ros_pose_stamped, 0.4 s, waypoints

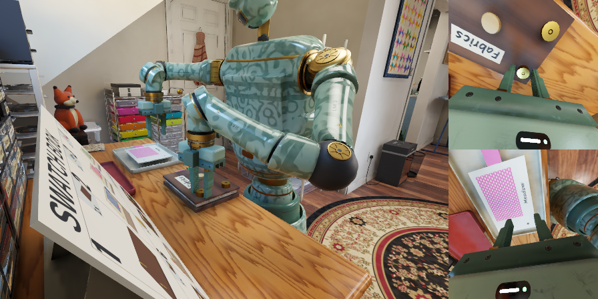R 402 -258 109, 0 1 -100, -100 0 0, 44. L 447 135 46, 1 0 -100, -28 96 0, 33. Base. Camera 714 567 317, -59 -75 -31, -79 61 2
right_pose: {position: {x: 0.4016, y: -0.2575, z: 0.1095}, orientation: {x: -0.706, y: 0.708, z: 0.004, w: 0.001}}
right_gripper: {position: 0.0436}
left_pose: {position: {x: 0.4467, y: 0.1347, z: 0.0458}, orientation: {x: -0.140, y: 0.990, z: -0.002, w: 0.006}}
left_gripper: {position: 0.0330}
base: {forward: 0.0000, left: 0.0000, turn_left: 0.000}

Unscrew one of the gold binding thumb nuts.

right_pose: {position: {x: 0.4015, y: -0.2575, z: 0.1095}, orientation: {x: -0.706, y: 0.708, z: 0.004, w: 0.001}}
left_pose: {position: {x: 0.4471, y: 0.1354, z: 0.0462}, orientation: {x: 0.294, y: 0.956, z: 0.002, w: 0.007}}
